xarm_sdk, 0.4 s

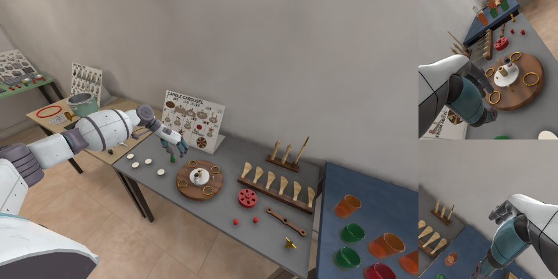R 560 -409 1332, 0 0 -100, 100 0 0, 119, tips 21 -14 152, 30 130 154, 6 130 155. L 641 377 906, 8 -10 -99, -11 99 -11, 33, tips 21 -31 153, 34 -85 155, 9 -85 154. Base. Head 18 42. Camera 107 26 1555, 71 23 -67, 31 -95 0
right.set_servo_cartesian([560.1, -409.4, 1331.7, 179.9, -0.1, 90.1])
right.set_gripper_position(850)
right.move_thumb(21.3, -13.5, 151.9)
right.move_index(29.9, 129.6, 153.6)
right.move_middle(5.7, 130.3, 154.5)
left.set_servo_cartesian([640.9, 377.3, 905.9, -173.7, 4.1, -173.4])
left.set_gripper_position(239)
left.move_thumb(21.3, -31.2, 153.0)
left.move_index(33.7, -84.9, 154.8)
left.move_middle(9.0, -85.1, 154.4)
base.move(0.0, 0.0, 0.0)
head.move(18.0, 42.0)

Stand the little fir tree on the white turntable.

right.set_servo_cartesian([560.2, -409.5, 1331.6, 180.0, 0.0, 90.1])
right.move_thumb(21.3, -13.4, 152.0)
left.set_servo_cartesian([671.2, 434.3, 878.0, -174.3, 3.4, -164.6])
left.set_gripper_position(240)
left.move_thumb(21.8, -31.8, 153.1)
left.move_index(33.7, -85.0, 154.8)
left.move_middle(8.9, -85.1, 154.3)
